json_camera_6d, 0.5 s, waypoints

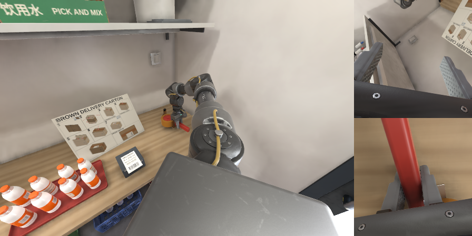R 20 60 919, 10 84 53, -70 44 -56, 22. L -477 69 230, 56 -32 77, -70 32 64, 84. Base. Head -68 38. Camera 661, 0 -79 -62
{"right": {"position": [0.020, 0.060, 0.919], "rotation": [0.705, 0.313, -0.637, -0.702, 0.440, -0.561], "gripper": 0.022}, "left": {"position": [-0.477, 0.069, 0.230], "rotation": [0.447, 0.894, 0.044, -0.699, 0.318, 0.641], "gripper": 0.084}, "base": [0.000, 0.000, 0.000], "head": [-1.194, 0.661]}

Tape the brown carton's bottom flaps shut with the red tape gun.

{"right": {"position": [0.020, 0.032, 0.894], "rotation": [0.706, 0.321, -0.631, -0.702, 0.437, -0.562], "gripper": 0.000}, "left": {"position": [-0.476, 0.070, 0.227], "rotation": [0.447, 0.893, 0.046, -0.699, 0.317, 0.640], "gripper": 0.084}, "base": [0.000, 0.000, 0.000], "head": [-1.194, 0.661]}
